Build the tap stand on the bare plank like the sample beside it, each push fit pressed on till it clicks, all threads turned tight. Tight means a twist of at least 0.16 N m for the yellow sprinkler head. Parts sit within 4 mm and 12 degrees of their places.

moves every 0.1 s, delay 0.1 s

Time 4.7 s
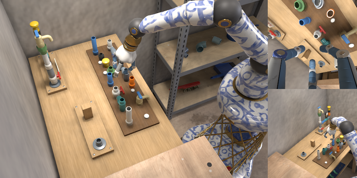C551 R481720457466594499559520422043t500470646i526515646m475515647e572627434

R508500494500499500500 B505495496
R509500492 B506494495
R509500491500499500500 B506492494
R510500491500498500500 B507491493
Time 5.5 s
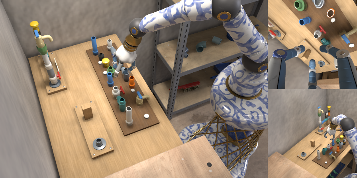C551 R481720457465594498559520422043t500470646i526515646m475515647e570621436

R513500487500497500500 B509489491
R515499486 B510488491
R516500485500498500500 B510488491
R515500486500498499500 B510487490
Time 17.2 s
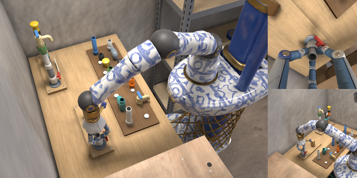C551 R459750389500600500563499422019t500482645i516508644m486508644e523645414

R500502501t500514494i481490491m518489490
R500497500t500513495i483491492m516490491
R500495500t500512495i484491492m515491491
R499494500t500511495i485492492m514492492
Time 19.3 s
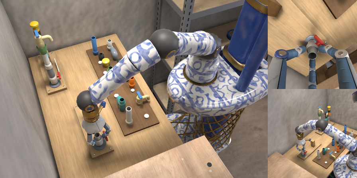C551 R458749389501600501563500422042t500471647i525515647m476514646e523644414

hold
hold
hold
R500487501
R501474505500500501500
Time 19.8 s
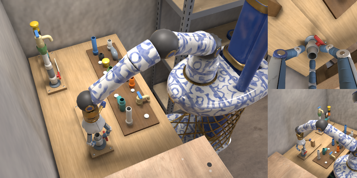C551 R458747389501600501563500422044t500470646i526515646m474515646e523643415

R507472521498503504500
R513478540496508507500e525459522
R517487552492515512500e530455529
R519494555490521515500
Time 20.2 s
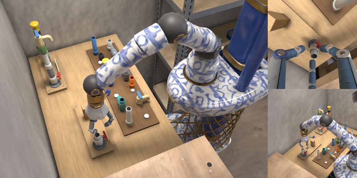C551 R463738406487599493550500413044t500470646i526515646m474515646e533628424

R519499556490525516500
R519500558491527514500
R519500558493527509500
R518500559494527504500
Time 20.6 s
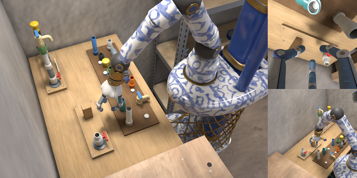C551 R469737427467594489519495402044t500470646i526515646m474515646e541615440

R518500559495528500500
R518500559496528497500
R517500557498528492500
R515501556498527487500
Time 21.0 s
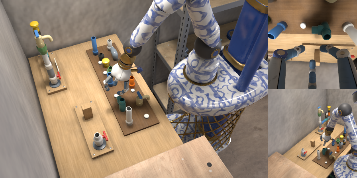C551 R477737451467594496479488403044t500470646i526515646m474515646e545612449

R514501556499526482500e487508488
R514500556499525480500e478512488
R514501555499520481500e473514495
R513503552499515485500
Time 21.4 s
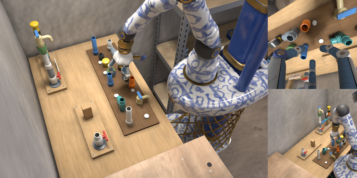C551 R484737475491600500445495417044t500470646i526515646m474515646e538615447

R510510539500508491500
R506515523500503496500
R503511510
hold
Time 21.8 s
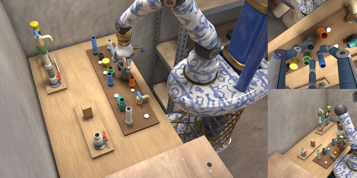C551 R487742486500600500439499421044t500470646i526515646m474515646e530619451

hold
hold
hold
hold
R499510500
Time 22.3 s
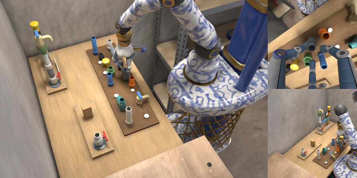C551 R487742486499600500439500421044t500470646i526515646m474515646e530619451

R499520501
R500523501
R501519500
R500511500500500500500
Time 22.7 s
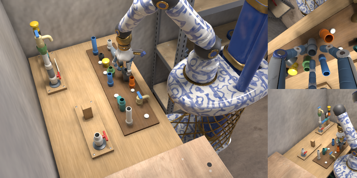C551 R487750486500600500439500421044t500470646i526515646m474515646e524623452

hold
hold
Rt500502500i498499500m502499500
Rt500508500i493496500m507496500
R500500500t500512500i490494500m510494500
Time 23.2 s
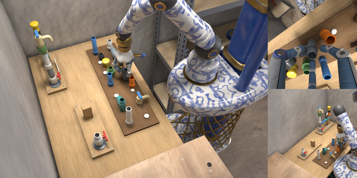C551 R487751487500600500439500421040t500472646i524514646m476514646e523624452

Rt500501500i499499500m501499500
Rt500505498i492496497m507495497
Rt500511495i486492493m514492493
Rt500516494i481489491m519489491
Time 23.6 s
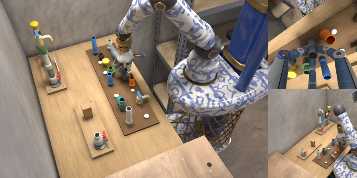C551 R487751487500600500439500421026t500479646i518511645m482510645e523624452

Rm515492493
Rt500510496i488492494m511494495
Rt500508497i491493496m508496497
hold
Rm508495496
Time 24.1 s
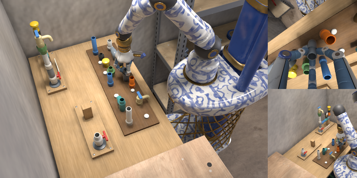C551 R487751487500600500439500421021t500481646i516510645m485509645e523624452

hold
R500498500
R500487500
R499475497
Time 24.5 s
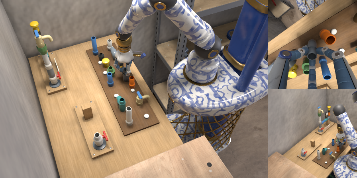C551 R487749487500600500439500421021t500481646i516510646m485508645e525623452

R495468484501500503500
R490468468501500506500t500510496i491492494m510495495e533482482
R486475453501500512500t500511495i489490493m511494494e538482483
R484482445500500518500t500512494i487489492m513493493e539482490
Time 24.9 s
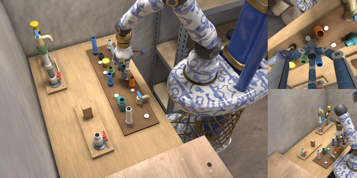C551 R483737475490600501439495421021t500481646i516509645m485508645e538615446

R483486443498499520500t500513494m514493493
R482486442496499519500i486490492
R481487443494499512500
R481487442494499506500
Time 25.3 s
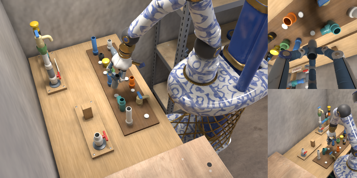C551 R475731450466594496443477421020t500481646i516509645m485509645e549611445

R480487441494498501500
R480486441495498498500
R479486441497499493500e494515463
R478486440500499488500
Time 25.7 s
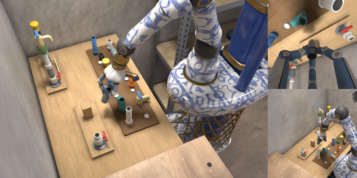C551 R467726429467594490444473422020t500481646i516509645m486509645e549615433

R478487441504499483500
R478487443506499481500
R479489446506499483500
R481492450504500487500
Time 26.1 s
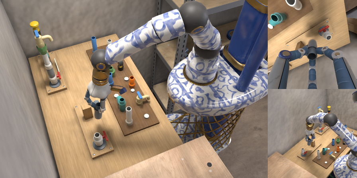C551 R458720401494600498441494420020t500481646i516509645m486509645e538630416

R486500464502500493500i486489492m512492493
R491508477
R496507490
R498503497
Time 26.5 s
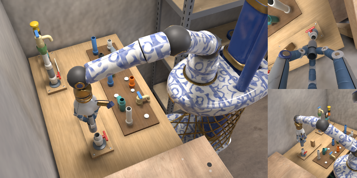C551 R455721390500600500441500420020t500481646i516509645m485508645e531639411

hold
R500500500500500500500
hold
R500499501
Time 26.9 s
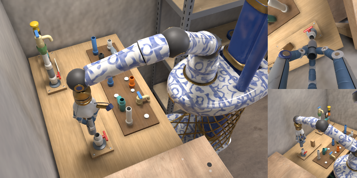C551 R454722389500600500441500420020t500481646i516509645m485508645e531640411

hold
hold
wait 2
R499499501
hold
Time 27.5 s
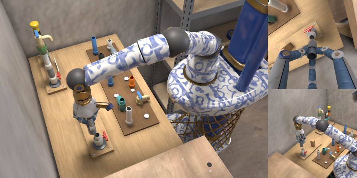C551 R454722390500600500441500420020t500481646i516509645m485508645e531639411

hold
hold
R507506499501496500500
R512512499501492501500
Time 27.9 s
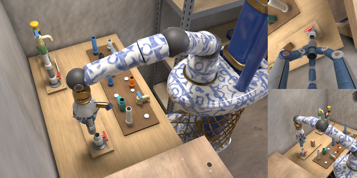C551 R456723390500600501444500417020t500481646i516509645m485508645e531639411

R511514499501492501500
R507513500501495501500e505502494
R503512500t500509496i492492495m507496497
R502511500500499500500
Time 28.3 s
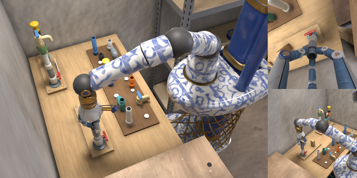C551 R458729390499600502449501414021t500481646i516509645m485508645e534639409

R501513500
R500515500
R500511500
hold
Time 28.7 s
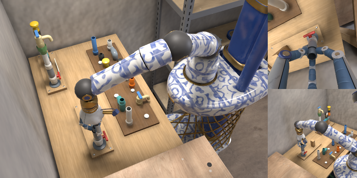C551 R458733389499600501449501414021t500481646i516509645m485509645e532641408

Rt500510496i491491495m508494496
Rt500511495i489490493m510493494
R500501500t500515493i484488490m515491491
R500505500t500521489i477484484m522487485
R500509500t500522488i476484483m523486485
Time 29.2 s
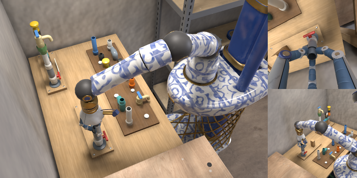C551 R458734390499600501449500414019t500481645i516508645m486508644e532641408

R500512500m522486485
R500516500
R500518500t500521489i475487484m524487484
R500520500
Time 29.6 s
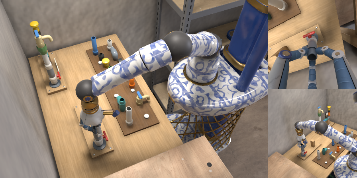C551 R459735390498600501449500414019t500481645i516508643m486508643e532642408

R499520500
hold
R499519500
hold
R499518500t500519491i477488488m520488488
R499513500t500516493i480490491m517490491
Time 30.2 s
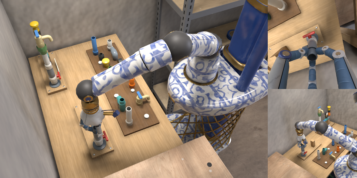C551 R459735390498600501449500414019t500482645i516508643m486508643e532642408

R499507500t500514494i483491493m515491493
R499502500t500513495i484492494m513492494
R499497500t500512495i486493494m512493494
R499495500t500511495i486493494m511493494
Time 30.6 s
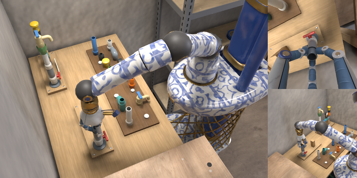C551 R459734390499600501449501414020t500481646i516508645m486508644e532641408

R499495500m511494495
R499495500t500511495i487493494
hold
Rt500510495m511494494
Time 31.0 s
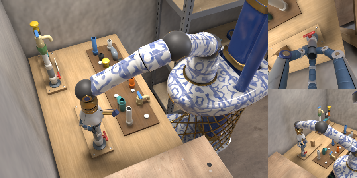C551 R458734389499600501449501414021t500481646i516509645m486508645e532641409

hold
Ri488493493m510494494
R501499501
R501501501t500507497i491495495m508496496
Rt500502499i497498499m503498499
Rt500499500i501500500m499500500
R500500500t500498500i501501500m499501500
Rt500498500i502501500m498501500
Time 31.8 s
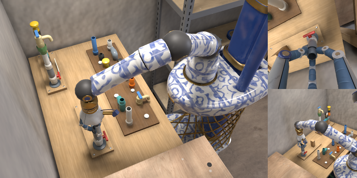C551 R458734390499600501449501414025t500478646i518510646m484510645e532641409

Rt500498500i502501500m498501500
Rt500495500i505503500m494503500
Rt500493500i507504501m492505501
Rt500494500i506504501
Rm495503501
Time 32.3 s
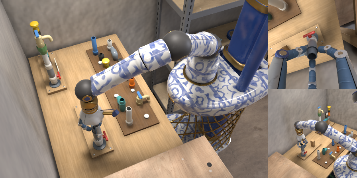C551 R458734390499600501449501414040t500471646i525514646m476514646e532641409

Rt500498500
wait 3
Rm499500500
hold
R501500500
hold
hold
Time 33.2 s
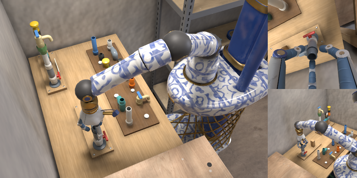C551 R459734390499600501449501414044t500470646i525514647m474515646e532641409

hold
R500487500
R502474502499500502500e511487504
R514473511494499511500e533463513
R527482521488497520500e550443530
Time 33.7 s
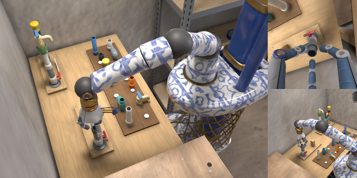C551 R459727390496600500449498414044t500470646i525514647m474515646e538634411

R538492530486495524500e552440547
R543500536490494521500
R544505538499494507500
R543505536508493492500
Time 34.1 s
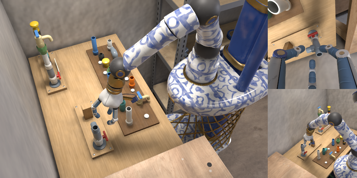C551 R476725404468593482462470413044t500470646i525514647m474515646e556613431

R536507531513494480500
R529508526516496475500
R520513520512498480500
R513517513507499488500
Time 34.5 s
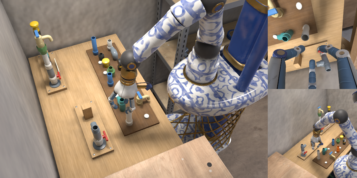C551 R489727415493600496464494407044t500470646i525514647m474515646e555614429

R507512508
hold
R500501501
R500500500
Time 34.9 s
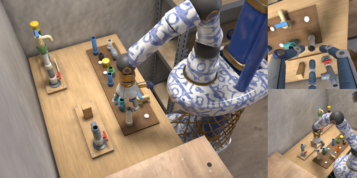C551 R492732417500600500464499407044t500470646i525515647m474515646e553616427

R500502500
R499512501e495507490
R498524501e488512485
R499533501
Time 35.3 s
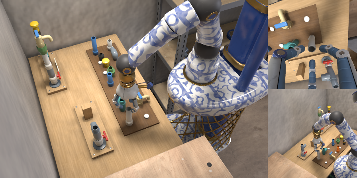C551 R491735418500600500464500407044t500470646i525515647m474515646e551618424

R500538501
R500539500500500500500
R500539500
R500533500
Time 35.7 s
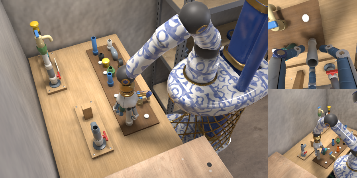C551 R491751418500600500464501407044t500470646i525515647m474515646e541626418

R500524500
R500513500
hold
hold
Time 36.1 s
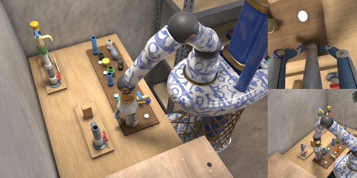C551 R491760418500600500464500407044t500470646i525515647m474515646e537630417

hold
Rt500502500i498499500m502499500
Rt500508500i493496500m507496500
Rt500511500i490494500m510494500
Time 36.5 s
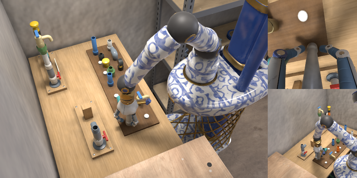C551 R491760418500600500464500407039t500472646i524514647m476514646e537629417

Rt500501500i498499500m502499500
Rt500505498i492496497m508496497
Rt500503500i497498500m503498500
Rt500504499i494497498m505497498
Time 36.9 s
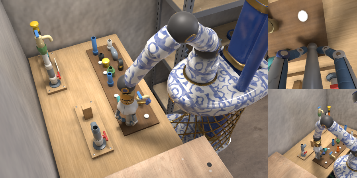C551 R491760418500600500464500407023t500479646i516510646m484509646e537629417

Rt500507497i491494495m509495496
Rt500508496i489493494m510494495
Rt500509496i489493494m510494495
Rt500508497i490494495
